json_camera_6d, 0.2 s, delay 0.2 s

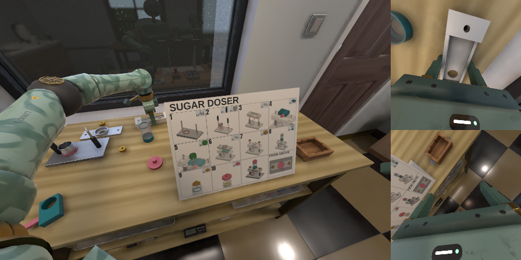R 428 92 231, 21 36 91, 89 31 -33, 110. L -224 -57 690, 2 74 68, -38 -62 69, 57. Base. Camera 438, 0 -75 -67
{"right": {"position": [0.428, 0.092, 0.231], "rotation": [0.397, -0.883, 0.253, 0.893, 0.308, -0.327], "gripper": 0.110}, "left": {"position": [-0.224, -0.057, 0.690], "rotation": [-0.926, 0.270, -0.263, -0.376, -0.622, 0.687], "gripper": 0.057}, "base": [0.000, 0.000, 0.000]}

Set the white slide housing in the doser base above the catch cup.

{"right": {"position": [0.428, 0.092, 0.230], "rotation": [0.397, -0.883, 0.252, 0.893, 0.308, -0.327], "gripper": 0.110}, "left": {"position": [-0.220, -0.094, 0.635], "rotation": [-0.985, 0.132, -0.110, -0.171, -0.661, 0.730], "gripper": 0.047}, "base": [0.000, 0.000, 0.000]}
